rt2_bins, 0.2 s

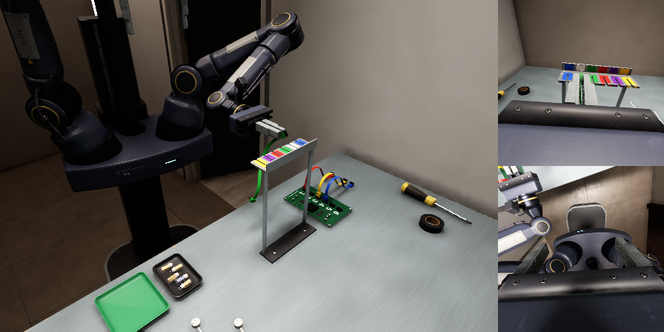R 305 47 497, 0 0 -100, 0 -100 0, 110. L 502 242 267, 98 18 0, 18 -98 0, 5. Camera 1068 -177 617, -73 43 -53, 52 86 -1

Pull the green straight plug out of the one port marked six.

0 128 128 128 128 128 128 0 133 129 128 128 128 128 255
